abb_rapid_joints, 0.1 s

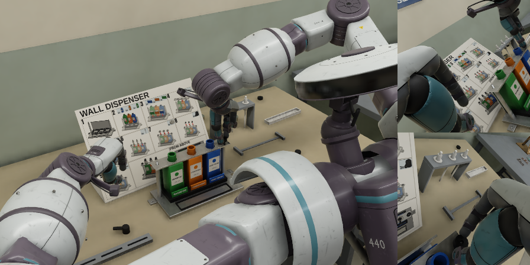R joints 149 17 -108 115 90 -103 150, 623 19 958, 0 1 -100, 53 -85 0, 7, tips 21 39 153, 24 79 155, 9 55 79. L joints 100 115 -69 135 140 -22 -49, 515 389 1013, 40 -30 -87, -68 54 -50, 4, tips 21 -41 153, 24 -76 155, 8 -54 93. Torso joints 317. Base. Camera -383 575 1671, 77 -36 -52, -43 -90 -2
T_ROB_R: MoveAbsJ [149.4,17.0,-107.8,115.3,89.7,-103.5,150.4], vmax, fine, tool0;
T_ROB_R: g_MoveTo 7.4;
T_ROB_R: Set_thumb [21.5,39.1,152.8];
T_ROB_R: Set_index [23.8,78.7,155.3];
T_ROB_R: Set_middle [9.1,55.2,79.5];
T_ROB_L: MoveAbsJ [100.4,115.1,-69.1,134.9,140.2,-22.1,-48.9], vmax, fine, tool0;
T_ROB_L: g_MoveTo 4.2;
T_ROB_L: Set_thumb [21.1,-40.6,153.0];
T_ROB_L: Set_index [23.5,-76.2,155.4];
T_ROB_L: Set_middle [8.0,-54.3,92.6];
Set_torso [317.1];
Set_base [0.0,0.0,0.0];

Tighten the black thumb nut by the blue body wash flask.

T_ROB_R: MoveAbsJ [152.8,12.8,-112.3,110.1,100.3,-103.2,160.5], vmax, fine, tool0;
T_ROB_R: g_MoveTo 0.0;
T_ROB_R: Set_thumb [23.5,50.1,149.7];
T_ROB_R: Set_index [25.6,64.8,151.4];
T_ROB_R: Set_middle [9.1,55.2,79.4];
T_ROB_L: MoveAbsJ [100.3,115.2,-68.9,135.0,140.1,-22.0,-48.7], vmax, fine, tool0;
T_ROB_L: g_MoveTo 4.4;
T_ROB_L: Set_thumb [21.3,-41.1,153.0];
T_ROB_L: Set_index [23.4,-76.0,155.3];
T_ROB_L: Set_middle [8.0,-54.3,92.7];
Set_base [0.2,0.0,0.0];
